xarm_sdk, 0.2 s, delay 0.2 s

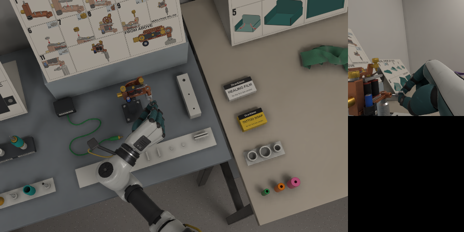R 501 -462 159, 45 -81 -38, -50 -58 64, 0, tips 15 39 124, 17 53 125, 6 45 63, -10 42 56, -22 42 51. Base. Camera 200 -209 1327, 19 -22 -96, -75 -66 0
arm.set_servo_cartesian([501.1, -462.3, 158.7, 120.7, -41.7, 7.7])
arm.set_gripper_position(0)
arm.move_thumb(15.3, 39.5, 123.7)
arm.move_index(17.1, 53.5, 125.3)
arm.move_middle(6.4, 44.9, 62.7)
arm.move_ring(-9.9, 42.5, 56.0)
arm.move_little(-22.0, 42.0, 50.8)
base.move(0.0, 0.0, 0.0)

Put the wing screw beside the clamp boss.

arm.set_servo_cartesian([508.6, -466.8, 158.3, 120.8, -41.8, 7.0])
arm.move_thumb(17.0, 49.5, 120.0)
arm.move_index(18.0, 43.9, 121.8)
arm.move_middle(6.4, 44.9, 62.6)
arm.move_ring(-10.1, 41.9, 56.4)
arm.move_little(-21.3, 41.2, 50.7)
